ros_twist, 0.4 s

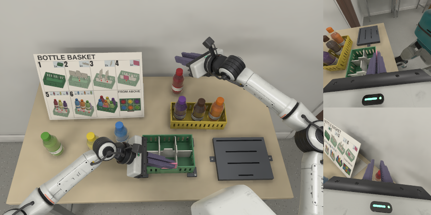R 755 -54 1087, 73 40 -55, 48 -88 0, 22. L 398 41 931, -11 -80 -59, -99 13 0, 3. Base. Camera 112 141 1812, 51 -10 -85, -15 -99 3

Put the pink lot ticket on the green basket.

right_twist: {linear: {x: 0.000, y: 0.000, z: 0.000}, angular: {x: 0.00, y: 0.00, z: 0.00}}
right_gripper: {position: 0.022}
left_twist: {linear: {x: 0.003, y: -0.002, z: -0.023}, angular: {x: 0.00, y: 0.00, z: 0.01}}
left_gripper: {position: 0.000}
cmd_vel: {linear: {x: 0.000, y: 0.000}, angular: {z: 0.000}}
